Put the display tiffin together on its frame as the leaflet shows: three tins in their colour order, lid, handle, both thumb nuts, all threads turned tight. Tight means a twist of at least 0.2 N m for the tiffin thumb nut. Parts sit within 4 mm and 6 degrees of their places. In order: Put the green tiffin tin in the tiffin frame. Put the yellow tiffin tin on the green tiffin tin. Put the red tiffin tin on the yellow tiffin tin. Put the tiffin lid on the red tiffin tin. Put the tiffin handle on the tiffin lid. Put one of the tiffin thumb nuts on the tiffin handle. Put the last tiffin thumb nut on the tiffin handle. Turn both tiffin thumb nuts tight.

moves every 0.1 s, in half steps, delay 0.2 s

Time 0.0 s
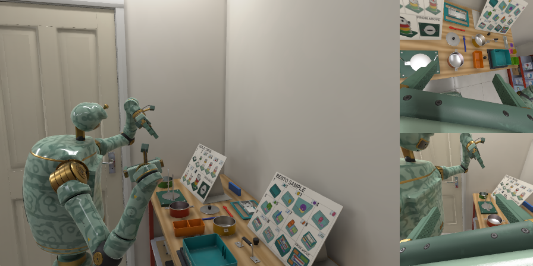C510 R445582519473508596593478528110e425641463 L439575632562573471495467406110e386590692

hold
R498494500e494492489 L498494500e494492501
R496482499e483472470 L496482499e483474505
R496468499e475452461 L496468499e475458506
R496456499500500498500e474440463 L494456499500500498500e475448502
R496448499e480432466 L496446499e480442500
R500450500e485436473 L500448500e484444499
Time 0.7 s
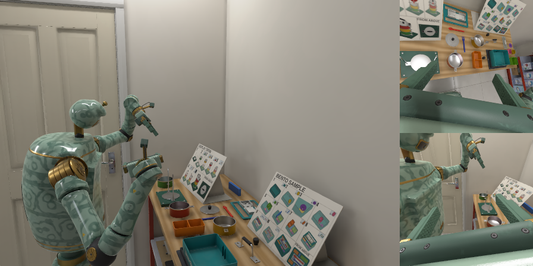C510 R444575519472508596593477529110e421632456 L438569631562573471494468406110e382581693

R502456500e485446481 L500458500e486452499
R500460500e486450485 L500462500e486458499
R498460500e486450487 L500460502e488458500
R500458500e486448487 L500458500e488456498
R500456500e486444485 L500456500e488452498
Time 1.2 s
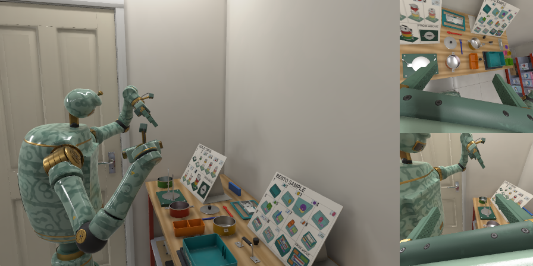C510 R444564519472508596593477529110e418618451 L438558631562573471494468406110e379570692

R500456500e486444485 L500456500e488452498
R502458500e486444485 L500458500e488454500
R502466500500500502500e484446485 L500466500e488458500
R500476500e481456484 L500478500e486468501
R500490500e486474487 L500490500e491484502
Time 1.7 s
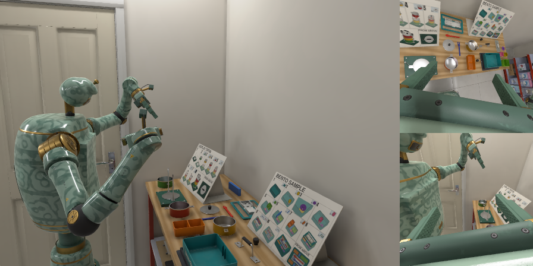C510 R444552519472508596593478529110e414600446 L439545631562573471494468406110e375555692

L502498502e498494500
L502500502500500502500
hold
hold
L496498497500500500460
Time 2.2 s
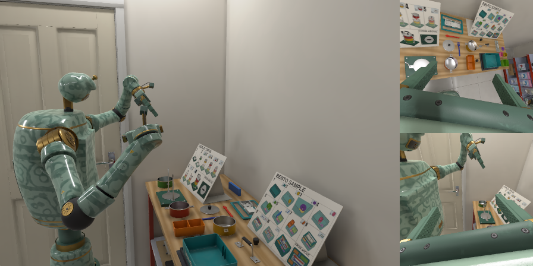C510 R445551519472508596593478529110e412597445 L439544632561573471494467406110e374552692

L498498498500500500460
L500498500500500500460
L500498500500500500462
hold
hold
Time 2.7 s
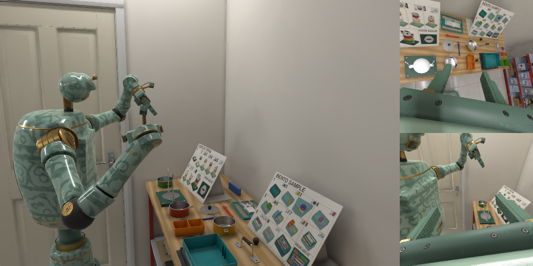C510 R445551519472508596593478529110e412597445 L439544632561573471494467406032e374552692

hold
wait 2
L499500496498504498500
L500502488498510498500
L500502478496518497500
L502500468495526495500e504508499
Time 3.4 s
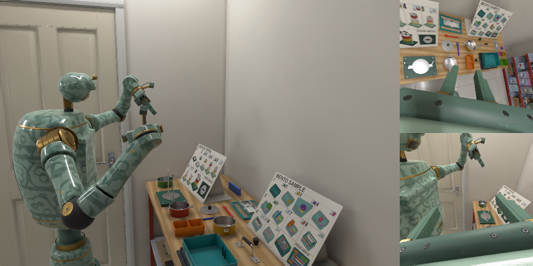C510 R444551519472508596593478529110e412597445 L439544630561573468491467406032e374553692

L501500460491532492500e502514500
L498498453488538490500e506522499
L496494444484542487500e509524498
L497486440477546484500e507524497
L495474438469546480500e507528497
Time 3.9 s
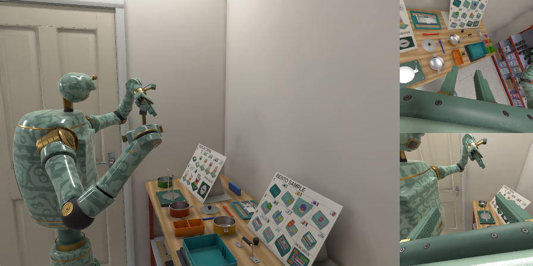C510 R445551519472508596593478529110e412597445 L439544618552564444459461417032e376558691

L492464442462544477500e509536496
L493450448454540471500e507542495
L501436462445532468500e505546495
L510424481437522466500e503548492
L523418506433508467500e499552492
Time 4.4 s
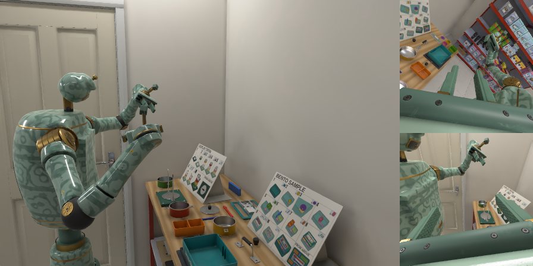C510 R445551519472508596593478529110e412597445 L438535604535531412425452453032e378565691

L540418536428494471500e498550491
L559428566427478476500e494556491
L580446596428462485500e492560488
L595476623432450496500e488560486
L607516646439440509500e484560485
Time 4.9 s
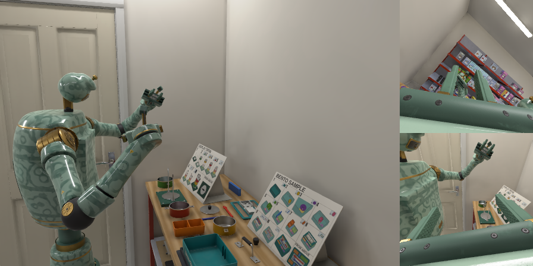C510 R445551519472508596593478529110e412597445 L451513616541458419413454480032e377581688

L611560659449434525500e481558484
L607608660458432539500e477558484
L594652653468434553500e473556483
L574692640478440565500e471552482
L547720618486448575500e467550480
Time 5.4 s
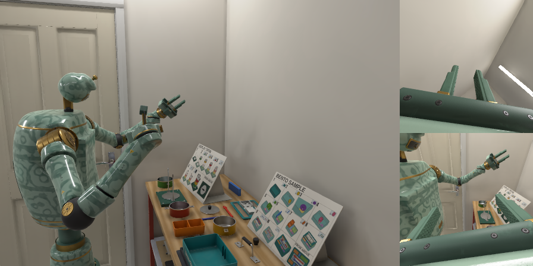C510 R445551519472508596593478529110e412597445 L480533657585452480448423463032e371595684

L517736595493460582500e467544480
L486742577501472586500e464540483
L457736567509480585500e462534485
L430720571517486584500e459526488
L406696578522492581500e457518492
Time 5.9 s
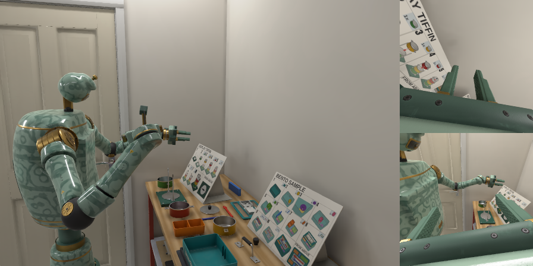C510 R445551519472508596593478529110e412597445 L483596683596523515527413458032e361607680

L389670585527496576500e458514496
L376644589527500574500e460508499
L375618585524502567500e463504501
L379594573521504561500e467500502
L387574561517506554500e473498501
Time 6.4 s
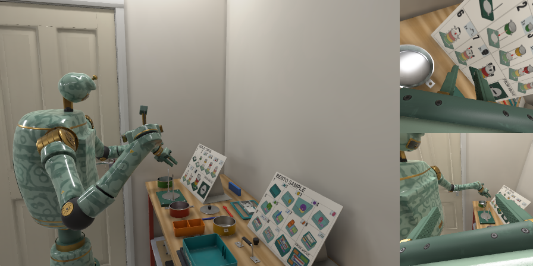C510 R445551519472508596593478529110e412597445 L454640705561574529573461444032e349610679

L402556549510506547500e478498500
L422540537508506536500e484498499
L442526526506504525500e490500500
L463514516503502517500e494500501
L482506507
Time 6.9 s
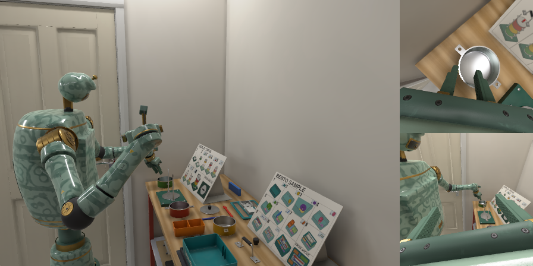C510 R444551519472508596593478529110e412597445 L430655717532588535578497437032e342610679

hold
hold
L502502502500500502500
L511518508
L522534514
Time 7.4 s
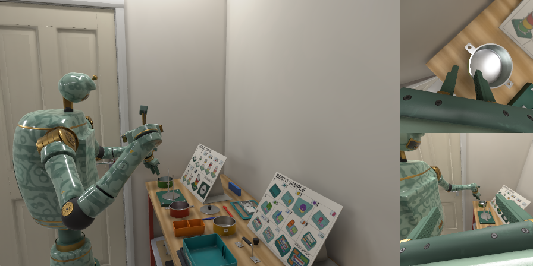C510 R444551519472508596593478529110e412597445 L428656718529589535578500437032e342610679

L523540516
L519540516
L514536515
L510530512
L507516507
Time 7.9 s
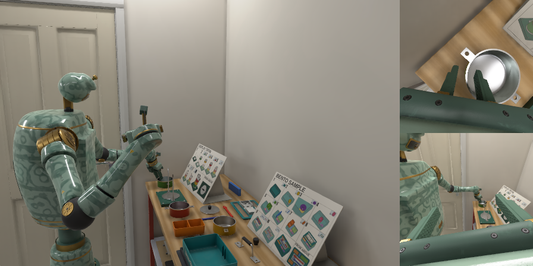C510 R445551519472508596593478529110e412597445 L434667723528589535578500437032e351612677

L502506500
hold
L498498500500500500468
hold
hold
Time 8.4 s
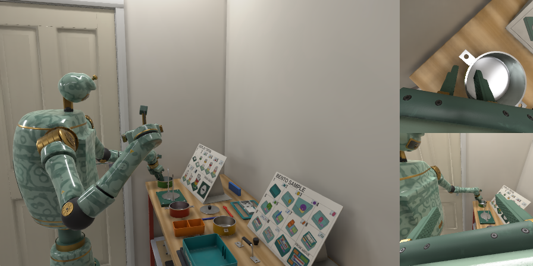C510 R444551519472508596593478529110e412597445 L434669723528589535578500437032e352613676

hold
hold
hold
L498470498
L497436495
L492410488e483482517
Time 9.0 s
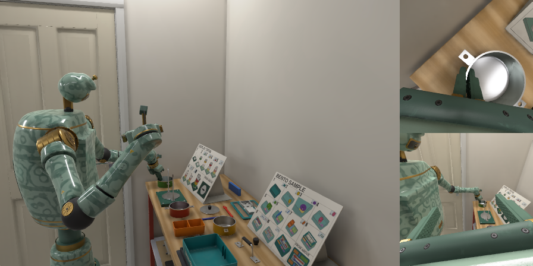C510 R445551519472508596593478529110e412597445 L434666723528589535578500437004e351612677

L487396481500502500500e478478518
L484390479
L482392474500502502500
L488394467
L496400457498504502500e502462525
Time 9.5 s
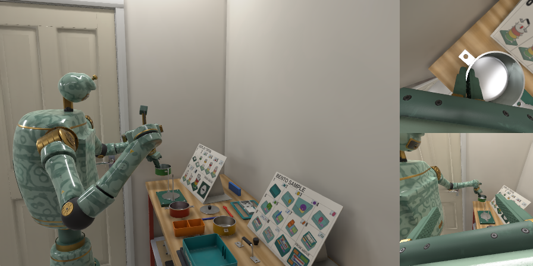C510 R444551519472508596593478529110e412597445 L430640718528589535577501436004e345605683

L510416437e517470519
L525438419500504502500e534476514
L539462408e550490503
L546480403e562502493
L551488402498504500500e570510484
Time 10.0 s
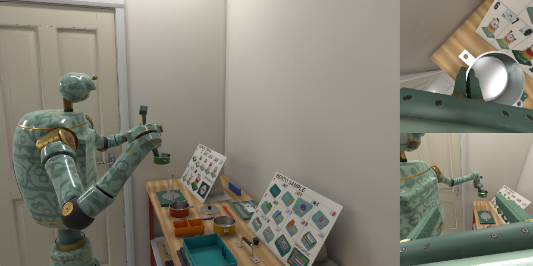C510 R444551519472508596593478529110e412597445 L434621699528590534575502433004e351598687

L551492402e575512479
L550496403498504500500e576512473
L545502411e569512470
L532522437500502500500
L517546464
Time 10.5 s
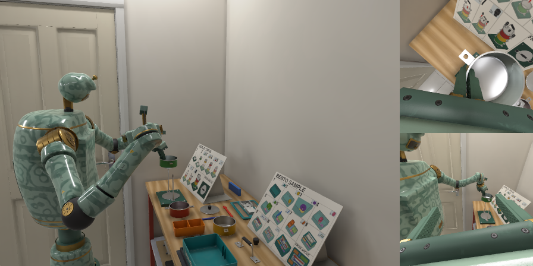C510 R445551519472508596593478529110e412597445 L447619675528590533573502432004e368600683

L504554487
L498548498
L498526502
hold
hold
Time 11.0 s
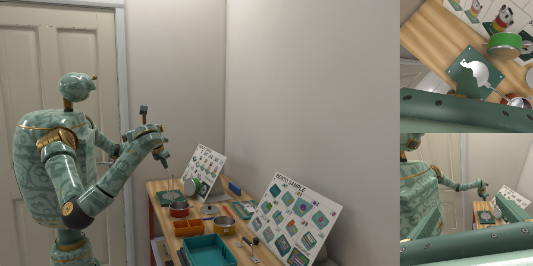C510 R445551519472508596593478529110e412597445 L450631668528590533573502431000e371607676

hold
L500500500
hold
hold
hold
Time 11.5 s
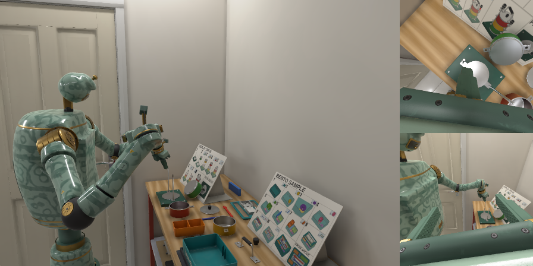C510 R445551519472508596593478529110e412597445 L450631668528590533573502431000e371607676

R498500500500500500487 L511488496500504500510
R498500500500500500474 L526482489498508502538
L551504479495514503500
R500498500500500500487 L570532472495520503528
L579544470495524503500
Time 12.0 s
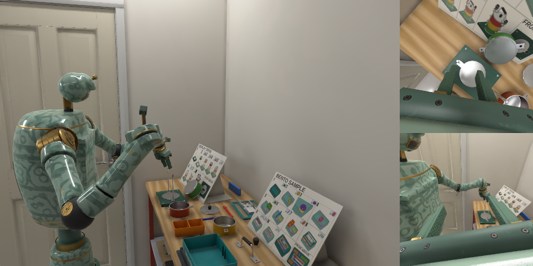C510 R444551519472508596593478529084e412597444 L456630666529591529568502427038e377607674

R500500500500500500487 L578544474493526503529
L578546486494524501500
R498500500500500500487 L577548500496524499516
R500498500 L566548508496522499500
R500498500500500500487 L551546511496516497500
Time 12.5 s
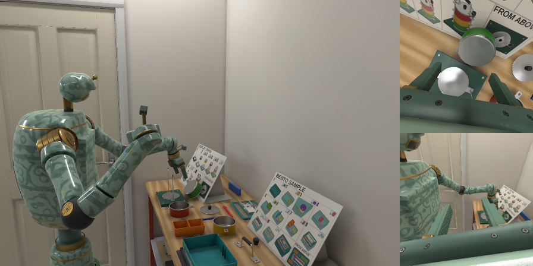C510 R444551519472508596593478529045e412597444 L478642661531593518550500413109e391607663

L534540512498508498500
L519532510
L507518505
hold
hold
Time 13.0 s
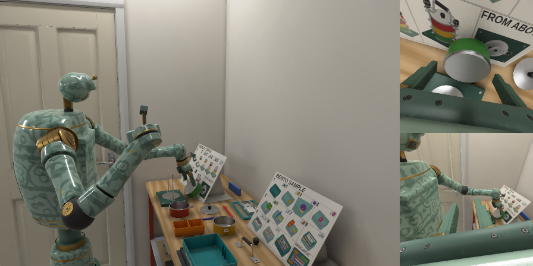C510 R445551519472508596593478529032e412597444 L487652663532594514543499410109e396605659

hold
L500500500
hold
L504504501
L508506501
L508508501498502498500
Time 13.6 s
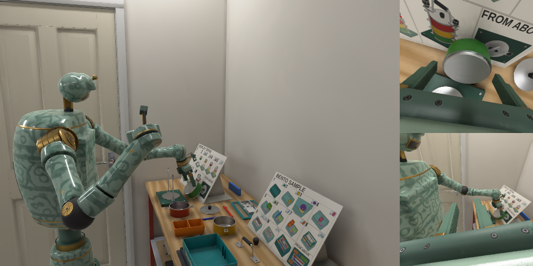C510 R445551519472508596593478529032e412597444 L487652663533593515543499410109e396605659

L506508501
L504504503
L502500500
hold
hold
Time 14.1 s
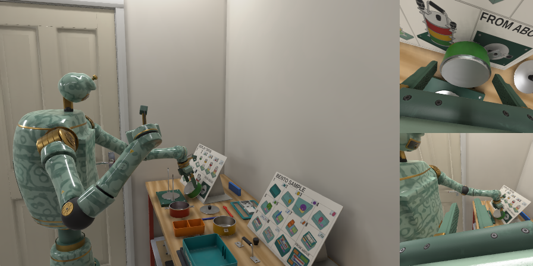C510 R445551519472508596593478529032e412597444 L489654664534593514542498409109e398604658

L500504500
L502510502500500502500
L502512502
L504512501
L504516501
L506516503
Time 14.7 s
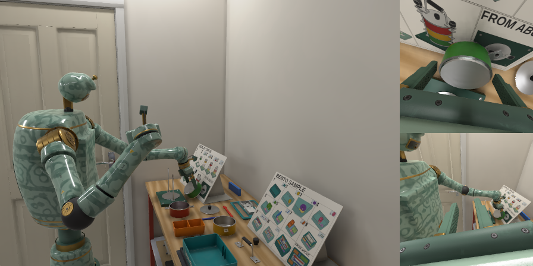C510 R445551519472508596593478529032e412597444 L490656664533593513542498409109e399604657

L506518503
L506518503
L506518503
L506516503
L502510502
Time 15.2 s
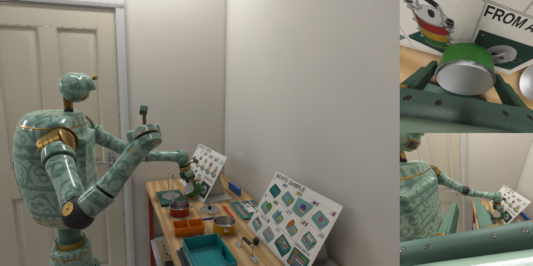C510 R445551519472508596593478529032e412597444 L492661665533593513542498409109e401604655

L500502500
hold
L500498500500500500460
L500498500500500500460
L500500500500500500460
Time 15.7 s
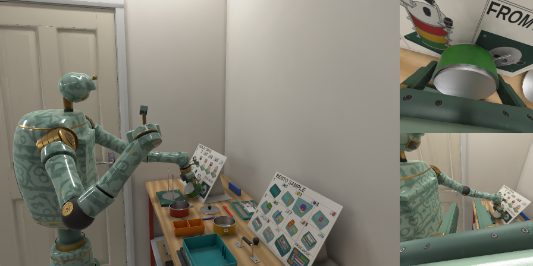C510 R445551519472508596593478529032e412597444 L492663665533593514542498409109e402603654

L500500500500500500490
L498500500500500500490
L498500500500500500490
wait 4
L500470500
L498440500500500498500
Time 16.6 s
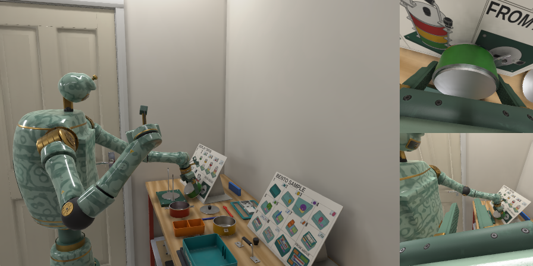C510 R445551519472508596593478529032e412597444 L492663665533593514542498409107e402603654

L496426497502504490500
L491426496504508480500
L485432495505510472500
L483438493508512469500
L483442491508514467500
